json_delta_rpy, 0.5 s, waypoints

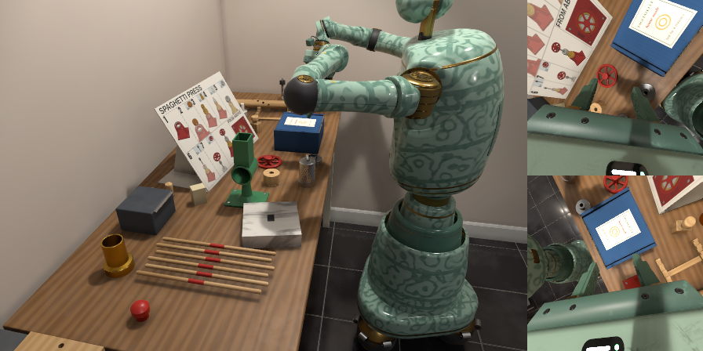R 485 -116 208, 3 47 -88, 100 -6 0, 60. L 454 133 192, 49 -4 -87, -79 -43 -43, 60. Base. Camera 48 1299 659, 37 -78 -50, -91 -41 -3

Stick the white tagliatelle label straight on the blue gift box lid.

{"done": true}
